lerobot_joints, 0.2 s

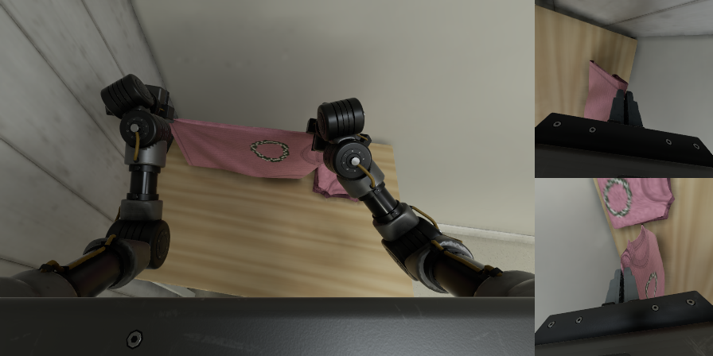R joints 29 9 -38 108 26 -100 113, 592 -141 295, 55 0 -83, -82 18 -55, 4. L joints 29 1 -3 98 31 -93 52, 655 284 296, 56 -2 -83, 82 -16 55, 3. Torso joints 944. Base. Head 0 58. Camera 119 0 826, 53 0 -85, 0 -100 0
{"right_j1.pos": 28.7, "right_j2.pos": 9.5, "right_j3.pos": -37.8, "right_j4.pos": 108.4, "right_j5.pos": 26.5, "right_j6.pos": -99.7, "right_j7.pos": 112.6, "right_grip.pos": 3, "left_j1.pos": 29.0, "left_j2.pos": 0.6, "left_j3.pos": -2.6, "left_j4.pos": 97.8, "left_j5.pos": 31.2, "left_j6.pos": -93.4, "left_j7.pos": 52.0, "left_grip.pos": 3, "t1.pos": 944.5, "forward.pos": 0.0, "left.pos": 0.0, "turn_left.pos": 0.0, "pan.pos": 0.0, "tilt.pos": 58.0}

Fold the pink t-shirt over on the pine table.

{"right_j1.pos": 25.5, "right_j2.pos": 10.3, "right_j3.pos": -38.6, "right_j4.pos": 111.0, "right_j5.pos": 27.1, "right_j6.pos": -99.5, "right_j7.pos": 113.4, "right_grip.pos": 0, "left_j1.pos": 25.6, "left_j2.pos": 1.8, "left_j3.pos": -3.8, "left_j4.pos": 100.8, "left_j5.pos": 31.7, "left_j6.pos": -94.4, "left_j7.pos": 52.7, "left_grip.pos": 0, "t1.pos": 944.5, "forward.pos": 0.2, "left.pos": 0.0, "turn_left.pos": 0.0, "pan.pos": 0.0, "tilt.pos": 58.0}
